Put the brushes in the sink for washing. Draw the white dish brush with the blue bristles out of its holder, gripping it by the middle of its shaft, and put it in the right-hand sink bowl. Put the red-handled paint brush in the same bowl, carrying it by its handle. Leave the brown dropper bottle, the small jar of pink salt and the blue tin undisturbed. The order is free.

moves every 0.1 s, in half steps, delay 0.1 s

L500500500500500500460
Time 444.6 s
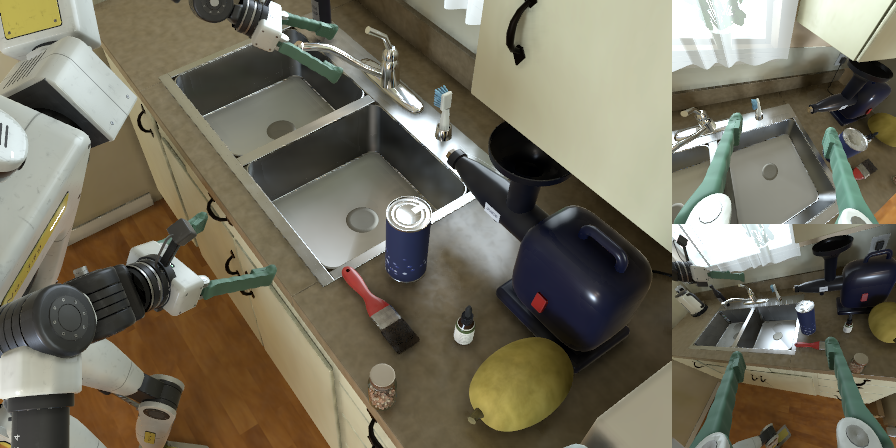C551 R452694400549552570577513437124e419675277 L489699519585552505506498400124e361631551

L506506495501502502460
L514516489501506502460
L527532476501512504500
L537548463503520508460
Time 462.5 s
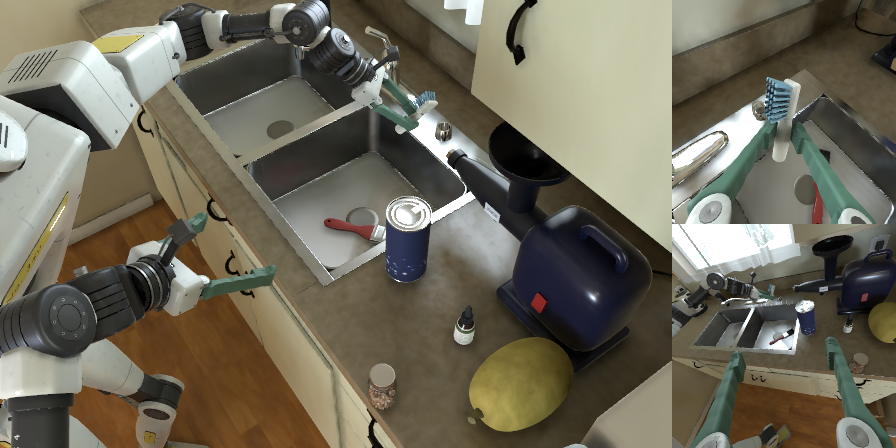C551 R452694400548552570577513437124e419675277 L529762537568573490477509403021e405713563

L433542497507512535500e527490492
L430548499507514535500e522480495
L427552505506514536500e519472498
L424552507507514535500e514472499
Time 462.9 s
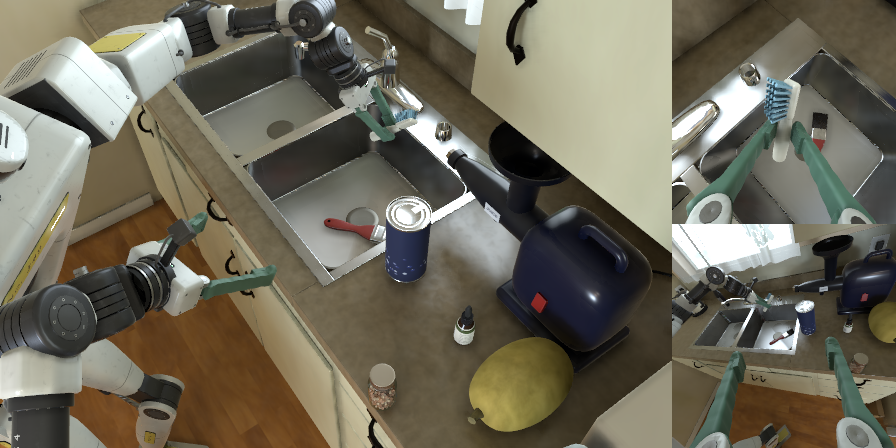C551 R451694400548553570577513437124e419675277 L515771536547588489466506406021e410710562

L429550508507512531500e512480498
L437544507504510527500e510486497
L452534507503506520500e506492498
L471522505503504513500e506496498
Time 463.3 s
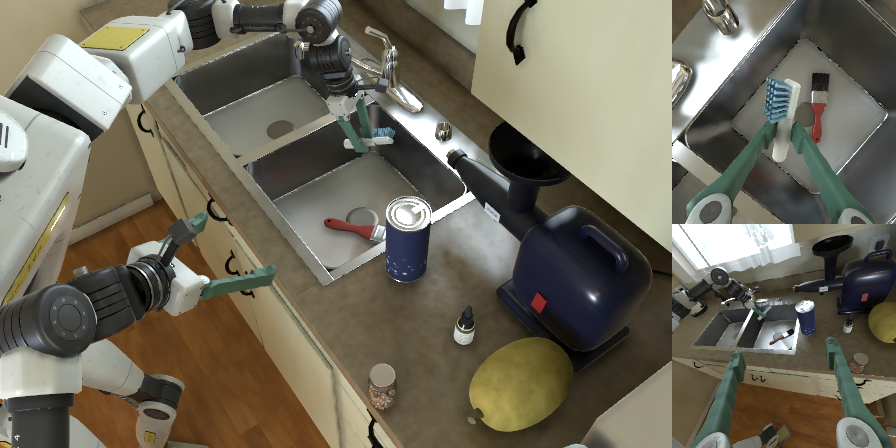C551 R451694400549552570577513437124e419675277 L500781538525596490457502410021e412705562

L486512501
hold
hold
hold
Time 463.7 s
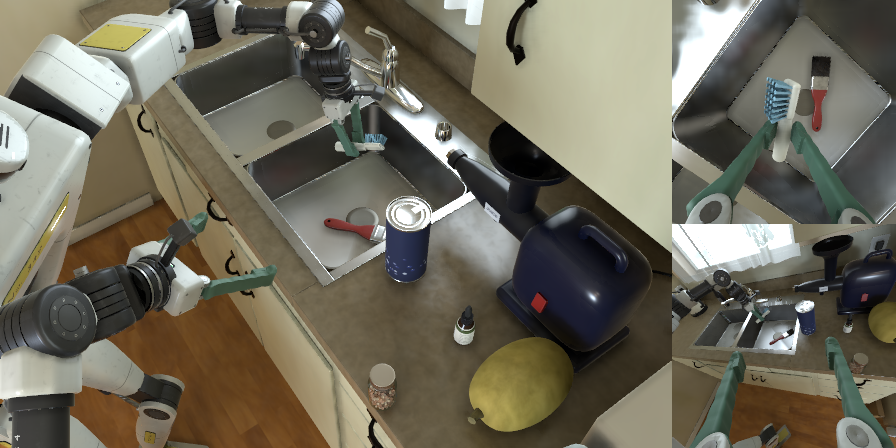C551 R452694400548552570577513437124e419675277 L496784539519598491455500411021e412704562

L498516501502500506500
L498534501505500509500e526512484
L499560498508500517500e544516472
L500578500512500521500e558518461
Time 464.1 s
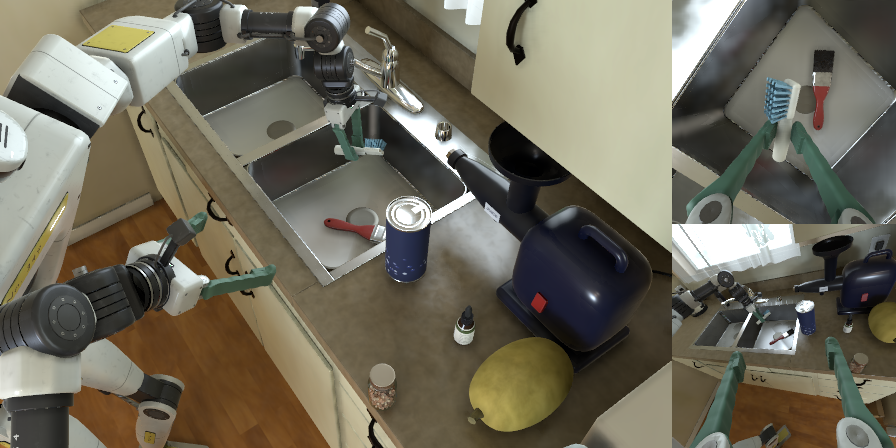C551 R451693400549552570577513437124e419675277 L495789539514599492455500411021e415706560

L497596500514500524500e576526447
L496602501516500526500e575528437
L496602501513500520500e565526440
L498592501509500511500e548518454
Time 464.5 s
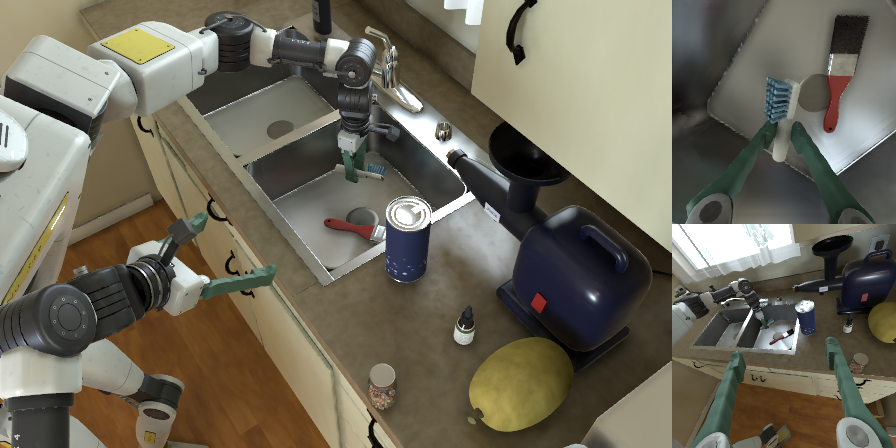C551 R452694400549552570577513437124e419675277 L495810539495600501455499411021e430711550

L498574501e524518473
L498554501
L498538501
L500526500500500500530
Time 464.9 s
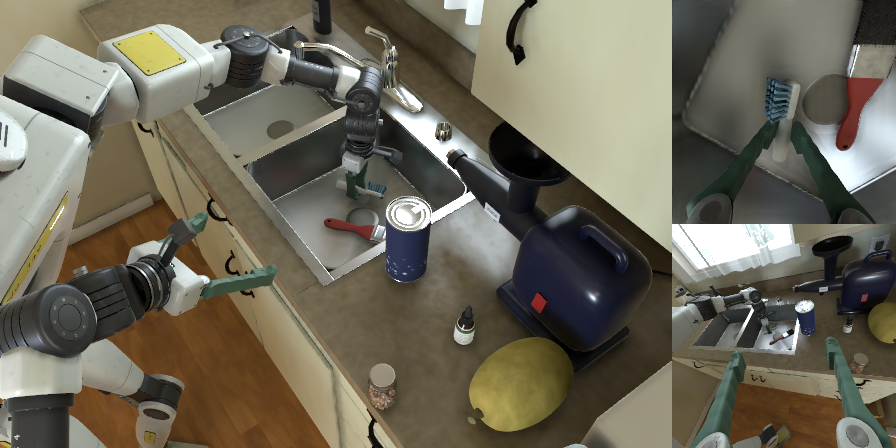C551 R451693400549552570577513437124e419675277 L494824539492600504455500411021e437715542

L502512499
hold
hold
L498500501
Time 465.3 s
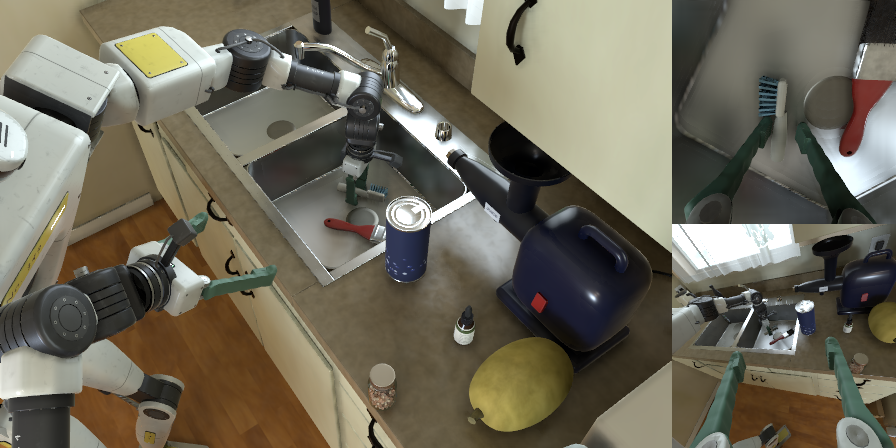C551 R452694400548552570577513437124e419675277 L495827539492600504455500411045e437717541

hold
hold
hold
L502486499499500498500
L502468499499500496500
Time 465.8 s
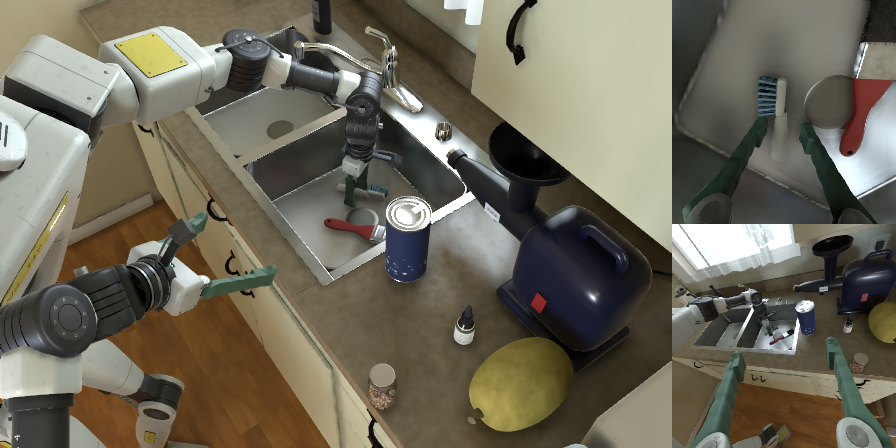C551 R452694400548552570577513437124e419675277 L494827539492600504455500411051e437717541

L500448500497500492500
L500432500494500489500
L503414500493500488500
L502404499492498486500
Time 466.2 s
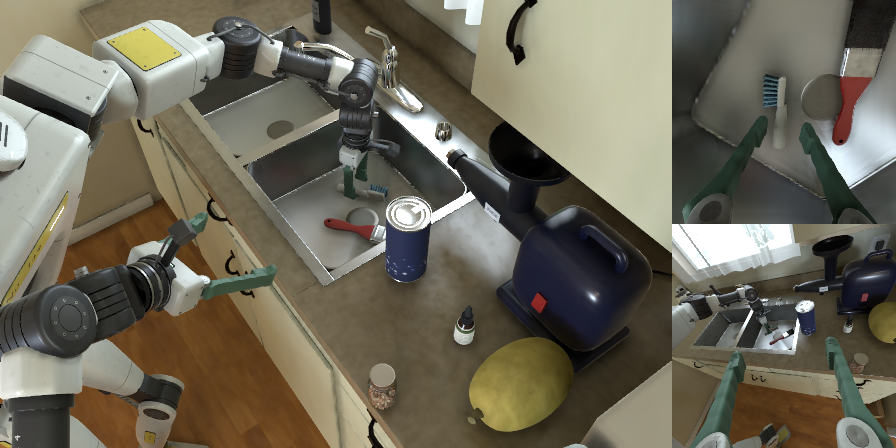C551 R452694400548552570577513437124e419675276 L495817539497600502455500411051e432712548

L502400499489498483500
L502400499488500479500
L503404495486500473500
L504408489483500470540
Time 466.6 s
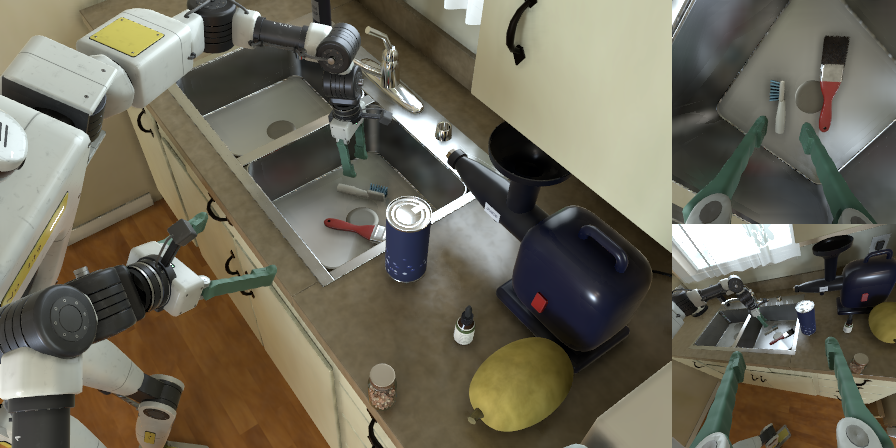C551 R452694400548552570577513437124e419675276 L495796539511599496456501410051e419702558

L505410483483500470540
L504412476482502471540
L503422475483502472540
L504432479487500477540
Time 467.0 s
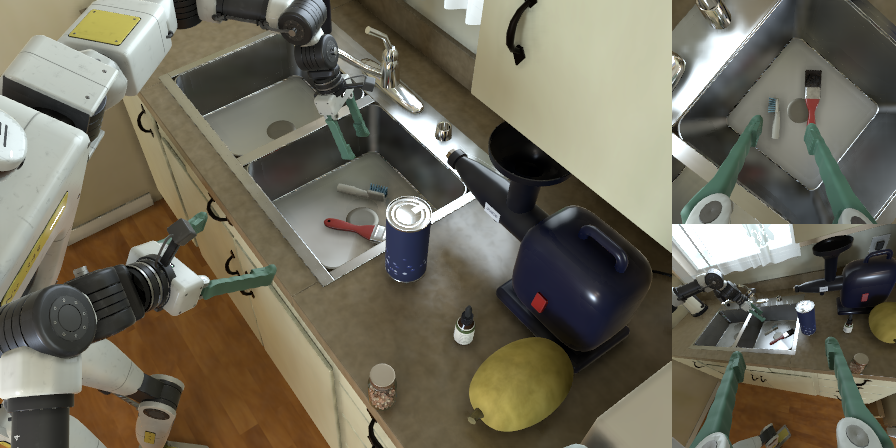C551 R451694400548552570577513437124e419675276 L496776535532593485456501410073e402693567

L502452483489500483537
L503468488493500488500
hold
L502496499
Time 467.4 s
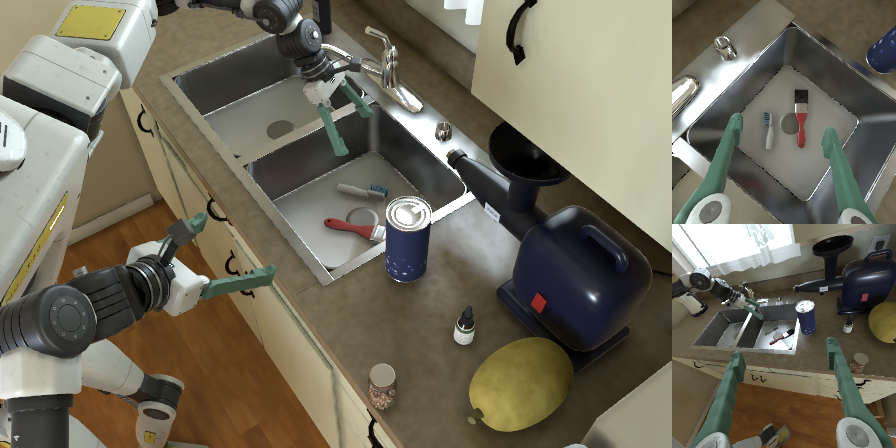C551 R451694400548552570577513437124e419675276 L496765531544587479456501410124e392687570

hold
hold
hold
hold
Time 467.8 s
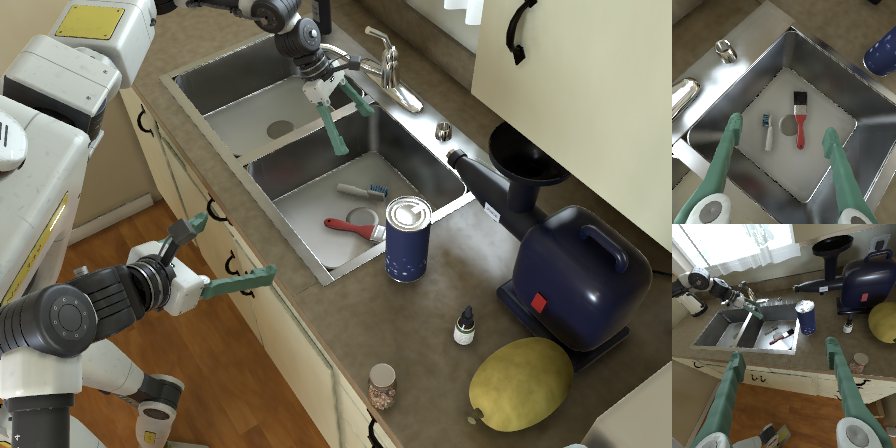C551 R452694400548552570577513437124e419675277 L497764531545587478456500410124e392687570

hold
hold
hold
hold
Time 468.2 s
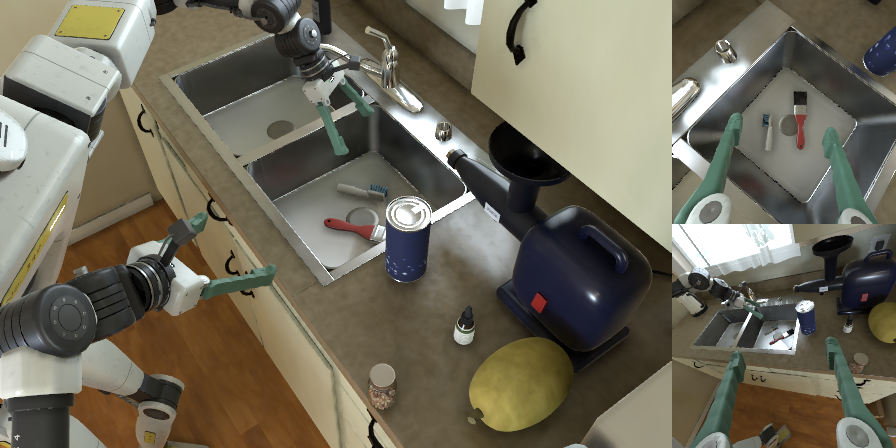C551 R451694400548552570577513437124e419675277 L496764531545587478456500410124e392687570

hold
hold
hold
hold
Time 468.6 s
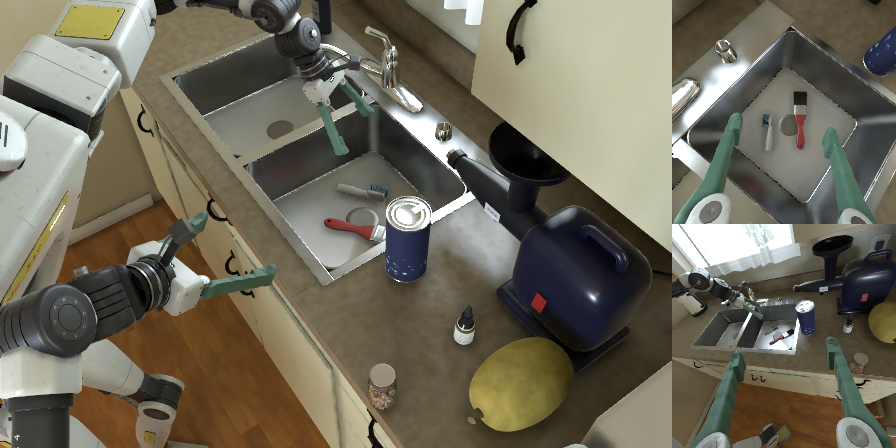C551 R451694400548552570577513437124e419675277 L496764531545587478456500410124e392687570

done
